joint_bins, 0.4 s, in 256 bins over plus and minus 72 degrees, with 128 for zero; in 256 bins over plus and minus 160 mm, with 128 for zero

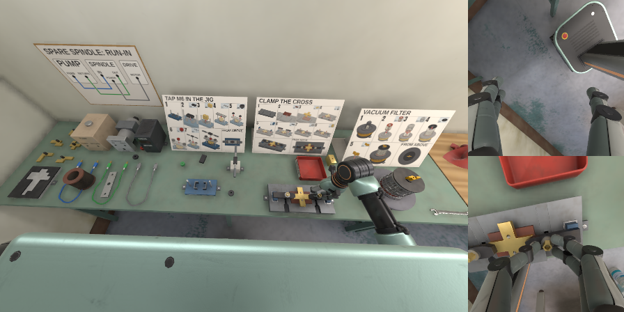R joints -12 37 115 36 -98 112, 358 -368 940, 0 0 -100, -14 -99 0, 16, tips 0 -17 146, 12 16 146, -12 16 147. L joints -58 32 123 18 -62 69, 108 330 832, 0 0 -100, -64 -77 0, 126, tips 0 75 145, 12 -74 147, -12 -74 147. Torso joints 861. Base. Camera 120 2 1609, 54 2 -84, 3 -100 0

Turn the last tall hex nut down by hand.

127 129 129 129 129 46 33 128 128 128 128 128 128 128 128 128 128 128 128 128 128 128 255 128 128 128 128 128 128 128 128 128 128 128 128 128
